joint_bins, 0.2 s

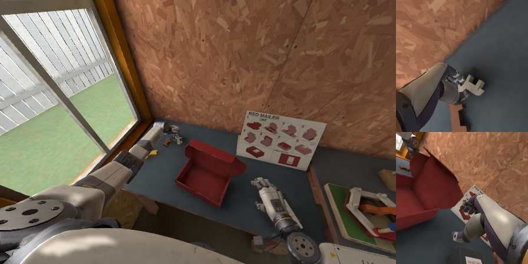R joints 55 63 -118 134 -46 -62 108, 391 -154 170, 49 19 -85, 80 31 52, 65, tips 15 7 124, 21 86 126, 4 86 125, -12 87 122, -27 89 109. L joints 41 22 -22 39 43 -41 -18, 698 356 22, 0 0 -100, -99 12 0, 15, tips 16 -31 124, 22 -58 126, 4 -65 126, -12 -56 122, -27 -58 109. Torso joints 837. Camera 128 23 749, 67 20 -72, 28 -96 0

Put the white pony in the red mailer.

128 128 128 128 128 128 128 172 128 128 128 128 128 128 128 128 128 128 128 128 128 128 128 121 138 129 164 120 105 148 1 128 128 128 128 128 128 128 128 128 128 128 128 128 128 128 128
